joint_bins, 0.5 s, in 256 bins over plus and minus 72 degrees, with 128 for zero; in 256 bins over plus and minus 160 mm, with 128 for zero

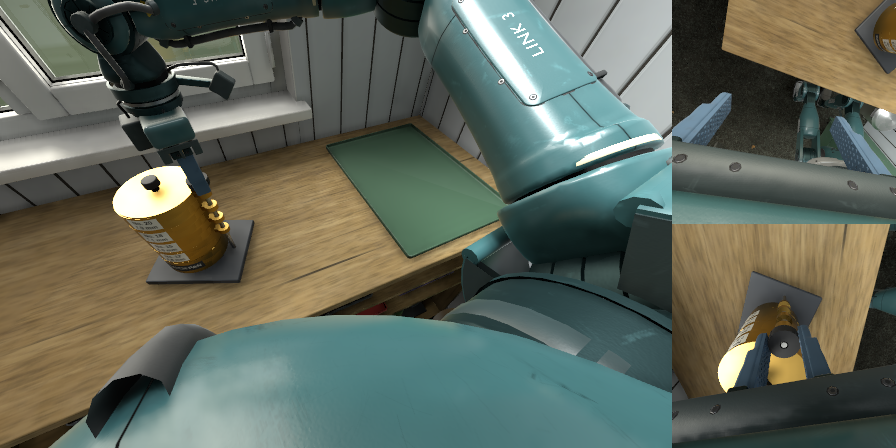R joints 114 11 -107 82 -65 82 152, 475 -6 1007, 1 0 -100, -100 -6 -1, 31. L joints 143 67 -108 104 -62 115 -140, 355 349 1157, 0 0 -100, 0 -100 0, 110. Torso joints 349. Base. Head -31 51. Camera 95 -39 1272, 55 -32 -77, -51 -86 0

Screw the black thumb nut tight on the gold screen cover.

130 128 125 128 130 126 149 64 128 128 128 128 128 128 128 255 128 128 128 128 128 128
